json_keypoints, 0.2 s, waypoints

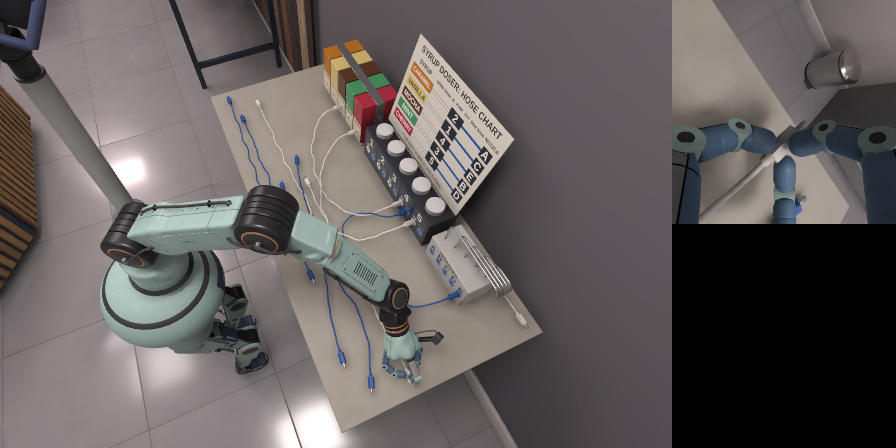R 471 -507 48, 0 -66 -75, -88 -36 32, 14, tips 0 -16 132, 11 6 131, -14 8 132. Base. Camera 246 -564 1086, 20 45 -87, 91 -40 -1
{"arm": {"points": [471.8, -427.7, 138.2, 486.1, -501.3, 43.0, 456.5, -513.3, 53.8], "thumb": [0.0, -15.8, 132.1], "index": [11.2, 6.2, 130.8], "middle": [-13.6, 8.5, 132.2]}, "base": [0.0, 0.0, 0.000]}

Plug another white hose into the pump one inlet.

{"arm": {"points": [472.8, -416.6, 152.8, 486.1, -490.1, 57.5, 458.3, -501.3, 67.6], "thumb": [0.0, -13.9, 131.1], "index": [11.4, 6.3, 130.7], "middle": [-12.0, 5.8, 130.8]}, "base": [-0.3, 0.0, 0.000]}
